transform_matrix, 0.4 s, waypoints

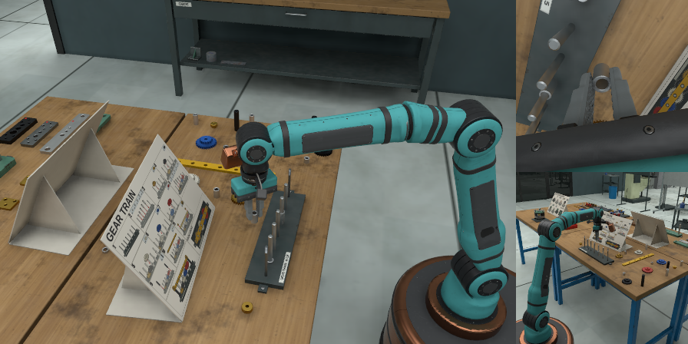R 698 386 979, 0 0 -100, 65 76 0, 18. Base. Camera 313 1238 1818, 32 -73 -60, -92 -40 0
matrix: -0.760 0.650 0.003 0.698 0.650 0.760 0.002 0.386 -0.001 0.003 -1.000 0.979; gripper: 0.018
base: 0.000 0.000 0.000

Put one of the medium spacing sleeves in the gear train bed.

matrix: -0.824 0.567 0.003 0.650 0.567 0.824 0.003 0.335 -0.001 0.005 -1.000 1.008; gripper: 0.009
